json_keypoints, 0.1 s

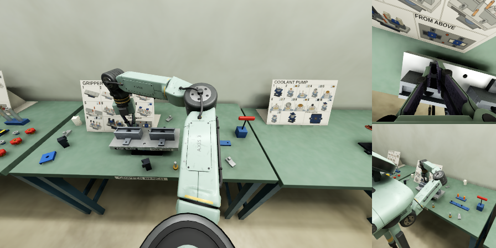R 717 297 107, 0 1 -100, 26 -97 -2, 11. Base. Head 1 41. Camera 240 2 539, 76 2 -65, 2 -100 0
{"arm": {"points": [717.7, 295.4, 226.6, 713.3, 312.2, 106.8, 721.3, 282.1, 106.3]}, "base": [0.0, 0.0, 0.000], "head": [0.025, 0.714]}

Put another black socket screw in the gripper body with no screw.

{"arm": {"points": [717.6, 295.3, 225.8, 711.9, 317.7, 106.1, 722.8, 276.7, 105.4]}, "base": [0.2, 0.2, 0.000]}
